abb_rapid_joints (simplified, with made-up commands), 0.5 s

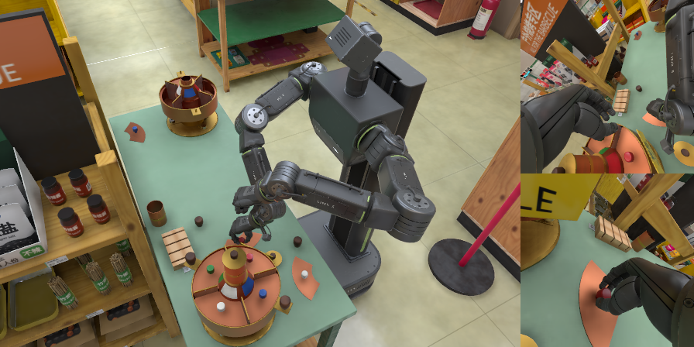R joints 89 -15 -122 73 67 -81 129, 500 102 26, 0 -1 -100, 85 -53 0, 15, tips 13 25 104, 20 51 105, 5 53 105, -8 34 49, -18 34 45. L joints 121 59 -107 107 108 -58 0, 512 194 313, 0 0 -100, -69 72 0, 10, tips 12 -28 104, 20 -51 105, 6 -51 105, -9 -34 56, -19 -34 49. Torso joints 667. Base. Camera 775 791 1170, -30 -61 -74, -90 44 1
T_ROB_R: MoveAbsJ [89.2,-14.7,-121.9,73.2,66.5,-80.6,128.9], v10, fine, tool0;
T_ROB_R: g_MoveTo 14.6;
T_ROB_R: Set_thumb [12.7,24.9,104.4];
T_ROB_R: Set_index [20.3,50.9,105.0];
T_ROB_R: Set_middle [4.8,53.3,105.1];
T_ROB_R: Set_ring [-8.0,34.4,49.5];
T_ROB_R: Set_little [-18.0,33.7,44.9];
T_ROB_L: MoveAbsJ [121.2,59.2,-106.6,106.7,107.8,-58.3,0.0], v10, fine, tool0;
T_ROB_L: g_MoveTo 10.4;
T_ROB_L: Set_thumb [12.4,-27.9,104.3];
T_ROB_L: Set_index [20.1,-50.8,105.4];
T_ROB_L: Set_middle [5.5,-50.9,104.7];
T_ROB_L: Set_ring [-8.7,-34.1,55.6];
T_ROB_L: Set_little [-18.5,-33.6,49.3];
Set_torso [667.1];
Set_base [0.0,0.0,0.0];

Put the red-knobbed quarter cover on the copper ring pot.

T_ROB_R: MoveAbsJ [96.4,-4.0,-120.7,91.3,64.3,-80.5,130.3], v150, fine, tool0;
T_ROB_R: g_MoveTo 0.5;
T_ROB_R: Set_thumb [13.1,34.4,102.1];
T_ROB_R: Set_index [19.1,47.6,104.0];
T_ROB_R: Set_middle [4.7,48.8,103.4];
T_ROB_R: Set_ring [-9.0,35.7,47.6];
T_ROB_R: Set_little [-18.2,35.1,43.0];
T_ROB_L: MoveAbsJ [121.2,59.2,-106.6,106.7,107.7,-58.3,0.1], v10, fine, tool0;
T_ROB_L: g_MoveTo 10.5;
T_ROB_L: Set_thumb [12.5,-27.2,104.4];
T_ROB_L: Set_index [20.2,-51.2,105.4];
T_ROB_L: Set_middle [4.9,-50.6,104.6];
T_ROB_L: Set_ring [-8.7,-34.2,55.0];
T_ROB_L: Set_little [-18.1,-33.7,48.7];
Set_base [-0.1,0.2,0.0];
